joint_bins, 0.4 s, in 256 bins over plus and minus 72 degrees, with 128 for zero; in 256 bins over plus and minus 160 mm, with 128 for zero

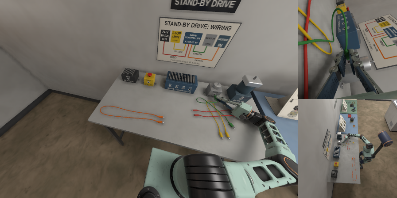R joints 77 107 80 53 -8 81 -17, 573 -237 50, 50 86 -4, 4 2 100, 12. Torso joints 393. Base. Camera -7 154 642, 59 16 -79, 25 -97 0

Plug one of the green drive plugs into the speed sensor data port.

123 128 128 123 130 128 127 1 128 128 128 128
